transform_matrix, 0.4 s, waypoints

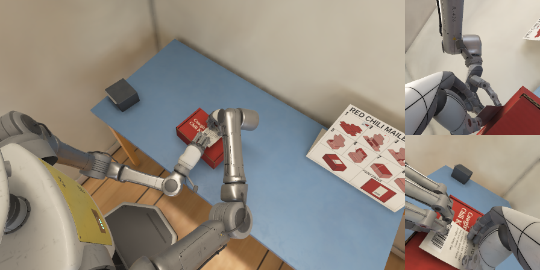R 656 77 902, -5 -1 -100, -4 100 0, 31, tips 15 27 135, 25 74 135, 6 74 135, -11 74 131. L 576 59 920, 77 45 -45, -49 -4 -87, 20, tips 16 -32 134, 25 -68 135, 7 -69 136, -11 -69 131. Base. Camera 282 -260 1828, 30 34 -89, 79 -61 3
right matrix: -0.998 -0.036 -0.053 0.656 -0.035 0.999 -0.007 0.077 0.053 -0.005 -0.999 0.902; gripper: 0.031; thumb: 0.015 0.027 0.135; index: 0.025 0.074 0.135; middle: 0.006 0.074 0.135; ring: -0.011 0.074 0.131
left matrix: 0.404 -0.492 0.771 0.576 -0.894 -0.036 0.446 0.059 -0.191 -0.870 -0.455 0.920; gripper: 0.020; thumb: 0.016 -0.032 0.134; index: 0.025 -0.068 0.135; middle: 0.007 -0.069 0.136; ring: -0.011 -0.069 0.131
base: 0.000 0.000 0.000

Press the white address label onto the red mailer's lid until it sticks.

right matrix: -0.998 -0.036 -0.055 0.656 -0.036 0.999 -0.007 0.076 0.055 -0.005 -0.998 0.890; ring: -0.011 0.075 0.131
left matrix: 0.404 -0.492 0.771 0.576 -0.894 -0.036 0.446 0.059 -0.191 -0.870 -0.454 0.920; thumb: 0.016 -0.032 0.135; ring: -0.011 -0.068 0.131
